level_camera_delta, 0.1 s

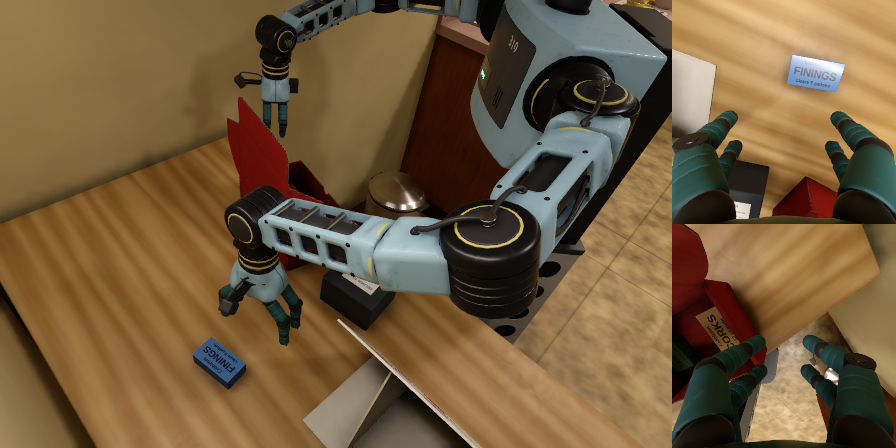R -83 610 950, 0 100 0, -13 0 99, 38, tips 19 -27 131, 19 27 131, -19 27 131, -19 -27 131. L -54 644 422, 2 100 -5, -90 4 44, 97, tips 19 56 131, 19 -56 131, -19 -56 131, -19 56 131. Base. Camera 1541, 8 70 71, 99 -11 0

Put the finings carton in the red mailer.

R500500500500500500501t500500500i500500500m500500500r500499500 L441505471505515501499t500501500i500500500m500500500r500501500 B500500500
